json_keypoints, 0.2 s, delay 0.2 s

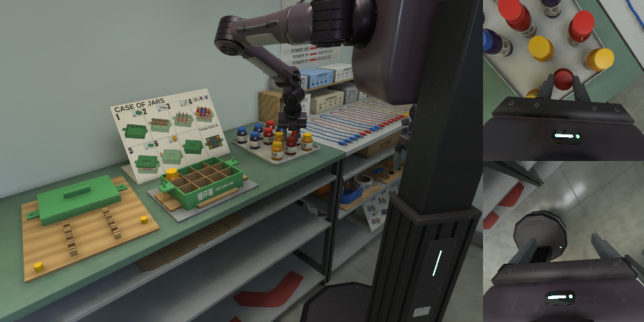R 286 -245 804, 0 0 -100, 0 -100 0, 110. L 488 174 876, 33 -9 -94, -26 -97 0, 37. Base. Camera -658 542 1349, 89 -12 -43, -15 -99 -4
{"right": {"points": [285.9, -244.7, 924.3, 285.6, -179.9, 804.2, 285.6, -309.9, 804.4]}, "left": {"points": [448.1, 185.0, 989.2, 480.6, 146.7, 876.5, 495.1, 201.5, 876.4]}, "base": [0.0, 0.0, 0.000]}

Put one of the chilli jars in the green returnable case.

{"right": {"points": [285.5, -244.7, 924.4, 285.3, -179.9, 804.3, 285.3, -309.9, 804.5]}, "left": {"points": [442.3, 194.3, 1050.1, 476.3, 160.5, 937.6, 488.3, 206.0, 937.4]}, "base": [0.0, 0.1, 0.000]}
